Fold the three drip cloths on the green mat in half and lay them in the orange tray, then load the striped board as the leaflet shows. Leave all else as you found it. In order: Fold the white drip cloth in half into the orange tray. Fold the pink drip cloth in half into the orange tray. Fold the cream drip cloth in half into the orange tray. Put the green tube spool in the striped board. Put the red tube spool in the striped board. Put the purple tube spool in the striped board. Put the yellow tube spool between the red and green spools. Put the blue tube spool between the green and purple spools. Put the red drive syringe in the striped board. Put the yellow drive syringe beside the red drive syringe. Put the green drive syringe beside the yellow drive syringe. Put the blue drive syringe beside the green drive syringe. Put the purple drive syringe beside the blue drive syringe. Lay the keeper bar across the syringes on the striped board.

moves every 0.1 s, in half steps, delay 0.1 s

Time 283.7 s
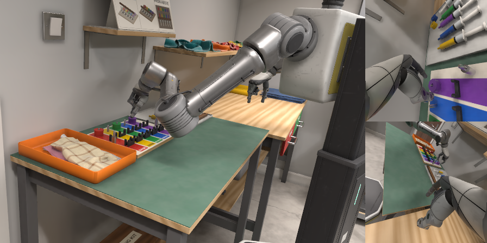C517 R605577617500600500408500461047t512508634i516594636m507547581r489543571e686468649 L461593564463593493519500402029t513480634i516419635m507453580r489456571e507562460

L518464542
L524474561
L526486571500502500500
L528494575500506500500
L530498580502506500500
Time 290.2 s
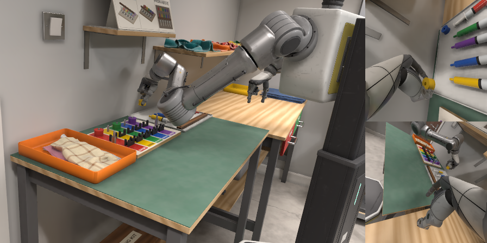C517 R605577617500600500408500461047t512508634i516594636m507547581r489543571e686468649 L466587591464593490529501404018t515473634i516426635m507452568r488453560e506564489

L461500401498492500500t500486497
L463500399t500486497
L466498402500498500500t500486497
L468498404t500486497
L470500406t500486497
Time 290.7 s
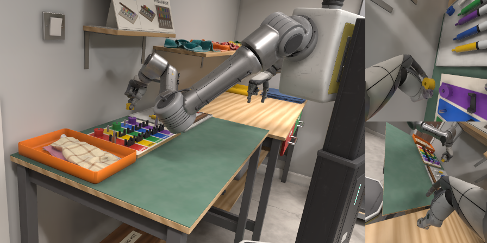C517 R605577617500600500408500461047t512508634i516594636m507547581r489543571e686468649 L456587566465593487536501407018t515473634i516427635m507452568r488453560e505562467

L472500410t500486497i502513497
L473500417t500486497
L476500423t500486497
L478500429t500486497
L479500435t501486497
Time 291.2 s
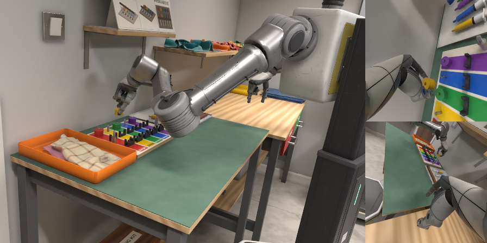C517 R605577617500600500408500461047t512508634i516594636m507547581r489543571e686468649 L449587544465593488536501407018t515473634i517426635m507452568r488453560e507558447

L480504443t500486497
L483510452498500500500t500486497
L486514460t500486497
L491518469t500486497
L494512479t500486497
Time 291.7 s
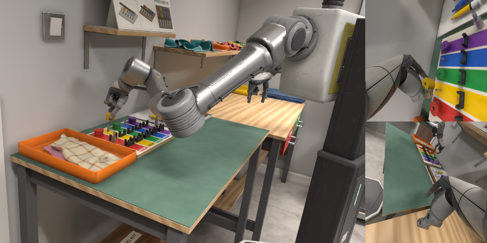C517 R605577617500600500408500461047t512508634i516594636m507547581r489543571e686468649 L444590531465593487536500407018t515473634i517426635m507452568r488453560e509554436

L497504490t500486497
Lt500486497
Lt500486497
Lt500486497
Lt500486497
Lt500486497
L504498500t500486497
Lt500486497
